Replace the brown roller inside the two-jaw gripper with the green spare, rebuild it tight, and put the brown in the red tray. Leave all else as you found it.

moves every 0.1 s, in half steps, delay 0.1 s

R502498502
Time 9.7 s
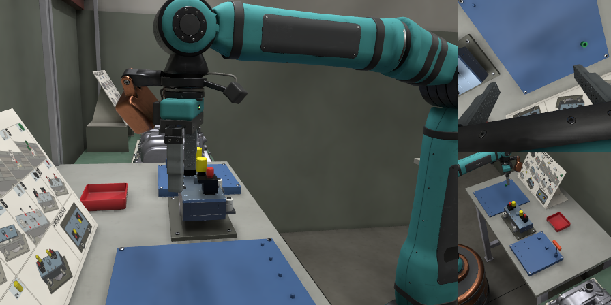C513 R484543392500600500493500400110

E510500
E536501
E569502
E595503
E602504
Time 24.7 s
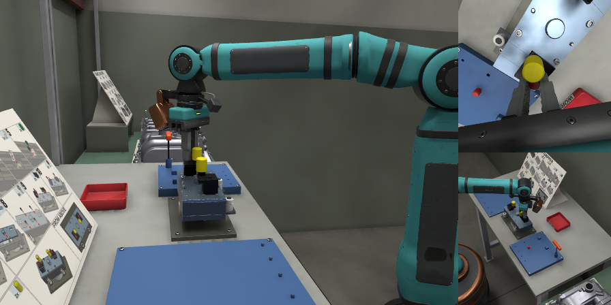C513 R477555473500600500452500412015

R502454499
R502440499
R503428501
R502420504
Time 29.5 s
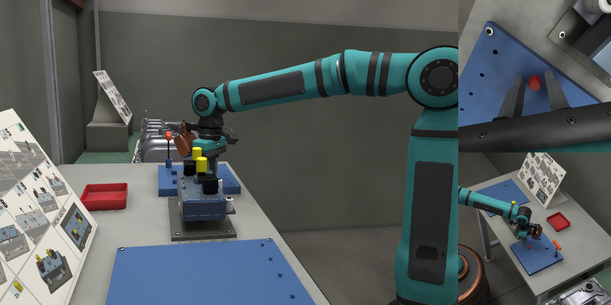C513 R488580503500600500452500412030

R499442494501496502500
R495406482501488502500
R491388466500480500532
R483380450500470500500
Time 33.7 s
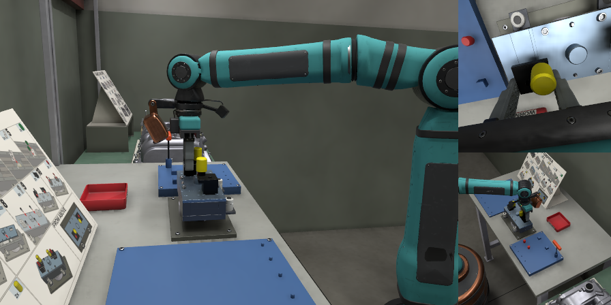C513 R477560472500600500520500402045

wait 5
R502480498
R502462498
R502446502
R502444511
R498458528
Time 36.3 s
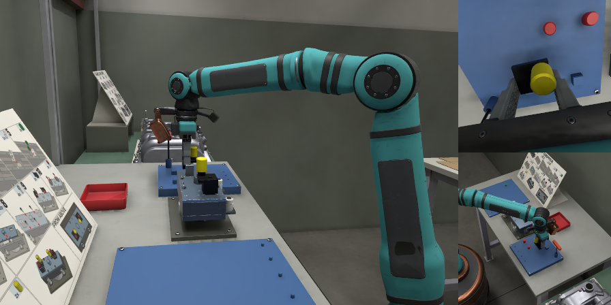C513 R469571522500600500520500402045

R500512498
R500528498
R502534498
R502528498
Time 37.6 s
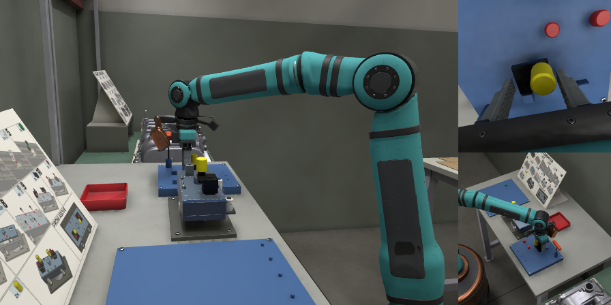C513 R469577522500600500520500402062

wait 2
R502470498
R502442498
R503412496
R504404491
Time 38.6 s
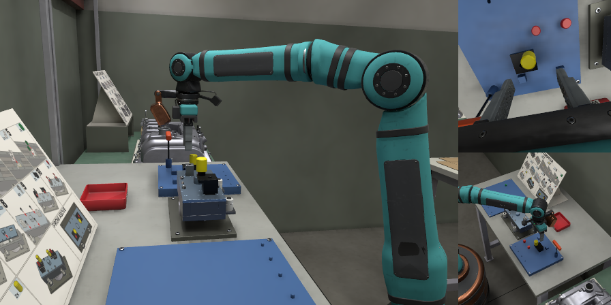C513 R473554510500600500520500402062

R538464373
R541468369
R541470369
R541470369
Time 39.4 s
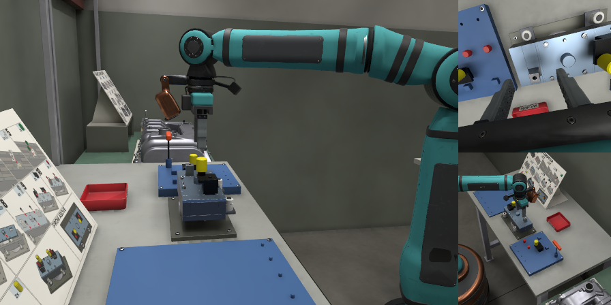C513 R486544465500600501520501402062

R540478373
R539484379
R530498404
R519512435
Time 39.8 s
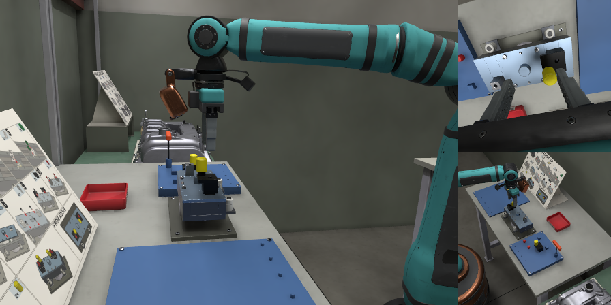C513 R492542447500600501520501402062

R509514467
hold
hold
hold
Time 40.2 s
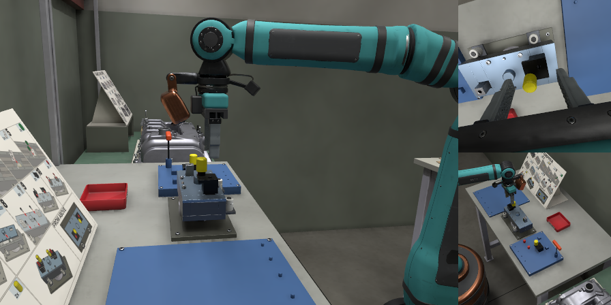C513 R493544443500600500520500402062

R502520500
R502542500
R502568500
R502576500
R502566498
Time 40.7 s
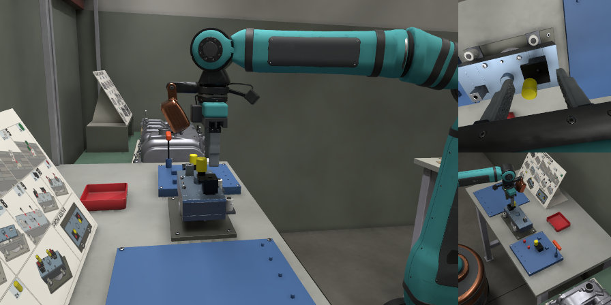C513 R493552443500600500520500402062

R502546498
R502522498
hold
R502500500
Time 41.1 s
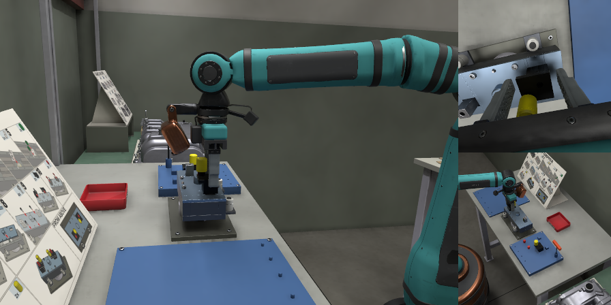C513 R493560442500600500520500402062

hold
R502498500500500500460
R502498500500500500460
R502498500500500500460
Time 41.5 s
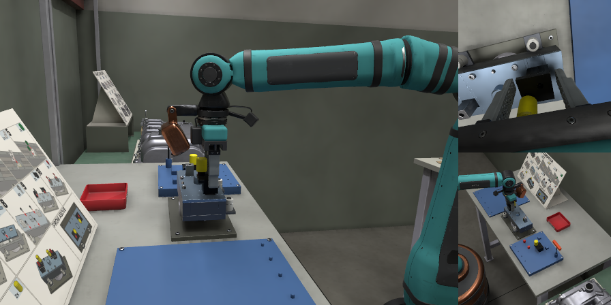C513 R493560443500600500520500402045

R502498500500500500490
R502498500500500500490
R502498500500500500490
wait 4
R502478500
R502460500
R501444506
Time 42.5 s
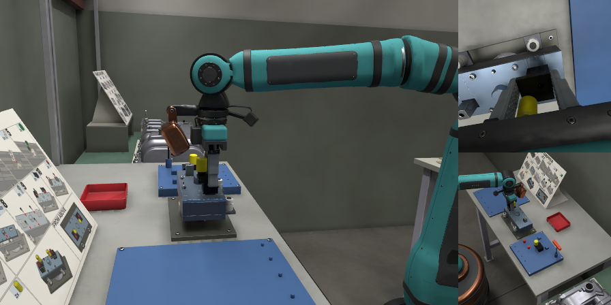C513 R493558443500600500520500402045

R498444518
R490454549
R482464580
R474478607
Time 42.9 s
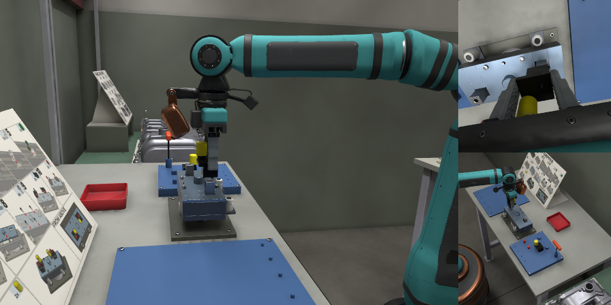C513 R492550447500600500520500402045

R472488621
R470496627
R470500629
R470506627
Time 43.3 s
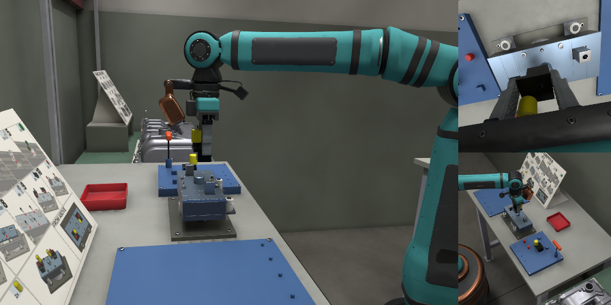C513 R486548468500600499520499402045

R472516621
R477534605
R480552588
R483574576
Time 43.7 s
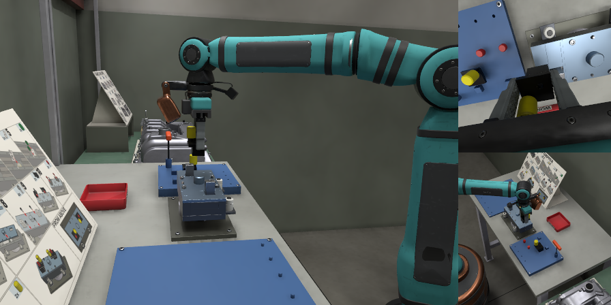C513 R481552489500600499520499402045

R485588566
R487586555
R493570537
R498538518
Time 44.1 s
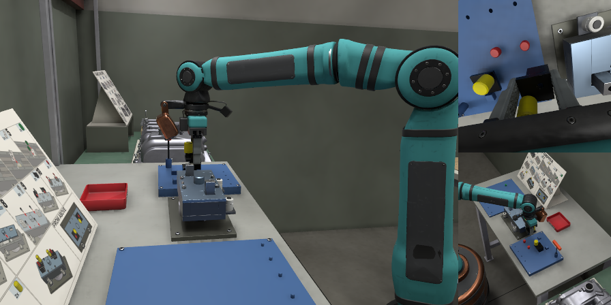C513 R478567501501600500520500402045

R501516506
R500500498
hold
hold
hold
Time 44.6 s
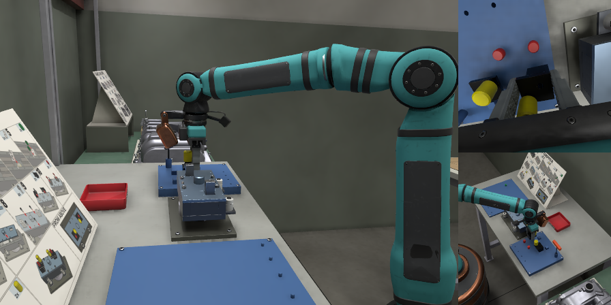C513 R478571502500600500520500402045

R502512498
R502528498
R502534498
R502528498
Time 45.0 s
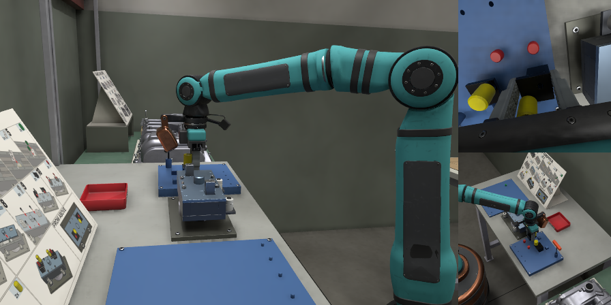C513 R478575502500600500520500402045

R502514498500500502500
hold
hold
hold
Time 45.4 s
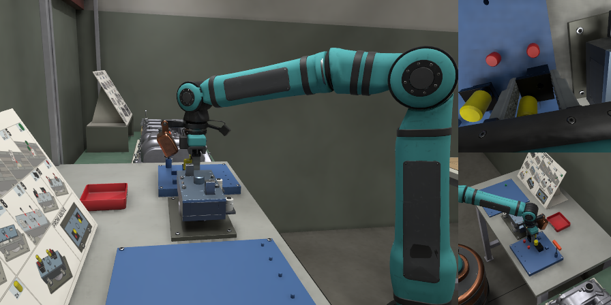C513 R478577502500600500520500402045

R503498496500500500517
hold
hold
hold
hold
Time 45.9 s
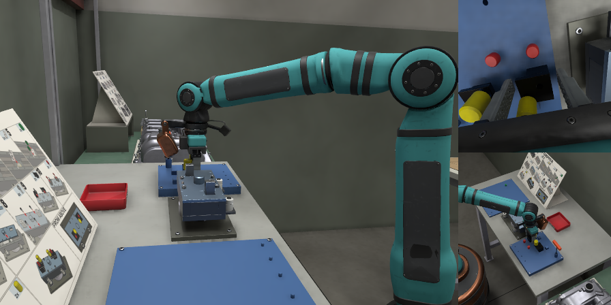C513 R478577502500600500520500402062

hold
R500474498
R500448498
R502414498
R502398502500498500500
R493396513500486500500
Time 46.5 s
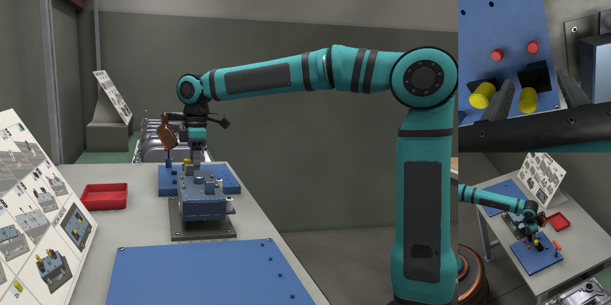C513 R478568502500600500520500402062

R482408527500470500473
R471426545500450500500
R463440558500434500500
R460450568500426500500
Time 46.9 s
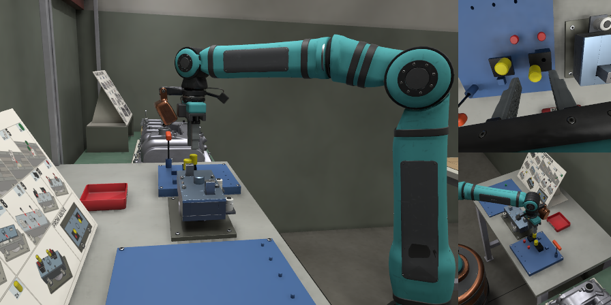C513 R474551509499600500544500410035

R457458570501422498500
R457464570501422498500
R457470571503422500500
R458478569501424501500
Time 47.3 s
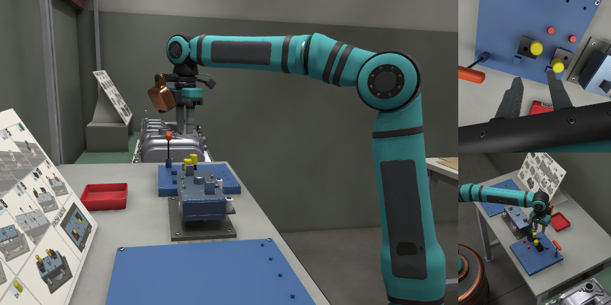C513 R467545520500600500577500436035

R458484571501424502500
R459492569500424500500
R457496568500424500500
R458506564500426500500
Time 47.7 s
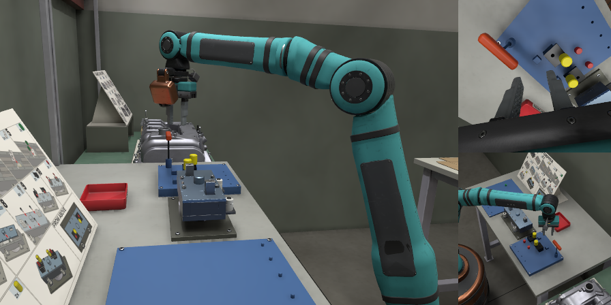C513 R458543534500600500599500484035

R463516559502434500500
R474530543502450500500
R485536525502468500500
R495526509
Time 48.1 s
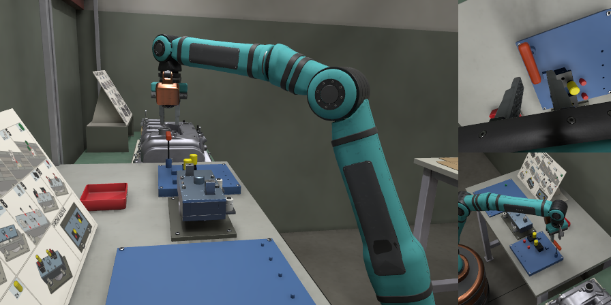C513 R452547543500600500598500518035

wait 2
R502496498500500500500
hold
R500500498
R501514496
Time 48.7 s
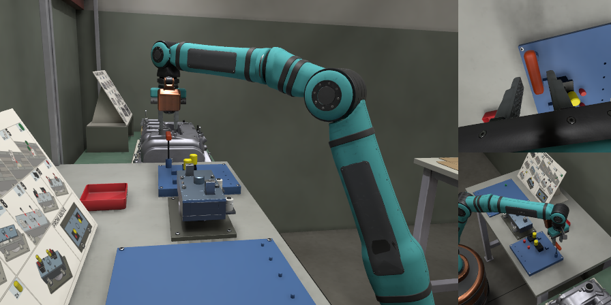C513 R452549544500600500598500520035

R501532496
R503548496
R502554498
R502548498
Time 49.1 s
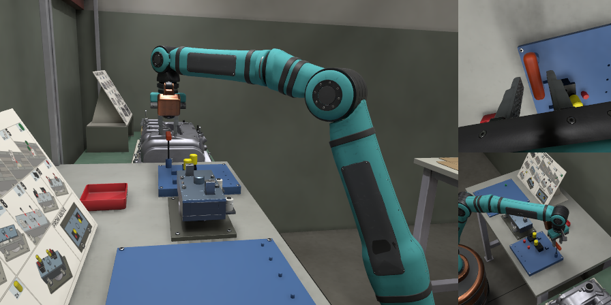C513 R452556544500600500598500520035

R502534498
hold
hold
hold
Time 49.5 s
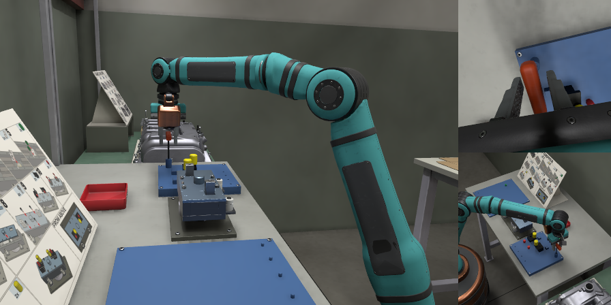C513 R452562544500600500598500520035

R500496498500500500464
hold
hold
hold
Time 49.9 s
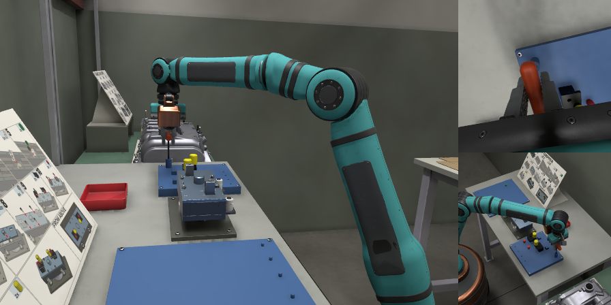C513 R452562544500600500598500520017

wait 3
R503476496
R503450496
R503426496
R503418496500502500500
